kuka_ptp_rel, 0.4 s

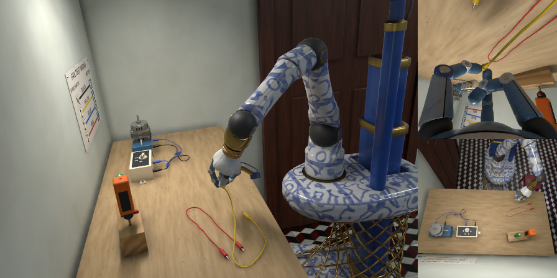R joints -46 20 -14 101 -25 61 24, 491 160 123, 26 -36 -89, 91 39 11, 11, tips 0 -20 137, -18 -10 95, -1 0 142. Torso joints 413. Base. Camera 613 1056 664, -11 -91 -39, -98 16 -10

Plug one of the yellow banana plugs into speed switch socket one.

PTP_REL {A1 13.77, A2 -10.39, A3 -1.93, A4 9.01, A5 3.61, A6 -13.74, A7 -31.18}
GRIP(13.1)
